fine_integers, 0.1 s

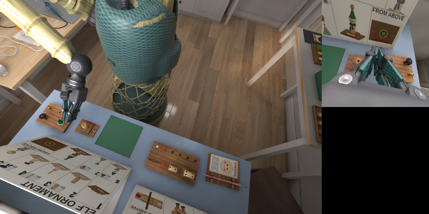R 547 151 107, 68 18 -71, 25 -97 0, 4. Base. Camera 521 574 734, -39 -24 -89, -65 76 8
54730,15116,10672,-27975,-3620,-11442,445,0,0,0

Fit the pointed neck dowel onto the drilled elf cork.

53995,18146,10558,-27916,-3633,-11453,0,-1,1,3
